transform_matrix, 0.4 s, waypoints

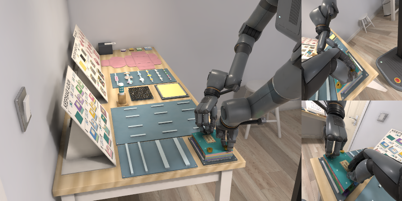R 369 18 52, -9 33 -94, 67 72 19, 10, tips 17 34 124, 25 60 124, 6 60 125, -13 40 67. L 314 120 48, -1 0 -100, -6 100 0, 9, tips 19 -32 123, 24 -56 123, 6 -60 124, -14 -42 56. Base. Camera 515 1028 649, 7 -90 -42, -100 -6 -3
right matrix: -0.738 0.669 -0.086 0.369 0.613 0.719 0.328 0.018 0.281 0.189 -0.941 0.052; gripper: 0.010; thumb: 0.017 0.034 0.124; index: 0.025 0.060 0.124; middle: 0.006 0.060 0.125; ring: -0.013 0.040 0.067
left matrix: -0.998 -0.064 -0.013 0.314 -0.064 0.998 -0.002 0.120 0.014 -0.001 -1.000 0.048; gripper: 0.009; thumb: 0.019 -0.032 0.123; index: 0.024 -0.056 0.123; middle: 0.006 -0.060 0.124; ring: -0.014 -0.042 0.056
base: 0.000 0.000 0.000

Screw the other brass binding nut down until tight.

right matrix: -0.741 0.666 -0.085 0.370 0.611 0.722 0.323 0.018 0.277 0.187 -0.942 0.050; gripper: 0.012; thumb: 0.016 0.032 0.124; ring: -0.013 0.040 0.066
left matrix: -0.898 -0.440 -0.006 0.319 -0.440 0.898 0.000 0.119 0.006 0.002 -1.000 0.049; gripper: 0.014; thumb: 0.020 -0.030 0.123; index: 0.024 -0.059 0.124; middle: 0.006 -0.063 0.124; ring: -0.013 -0.043 0.056
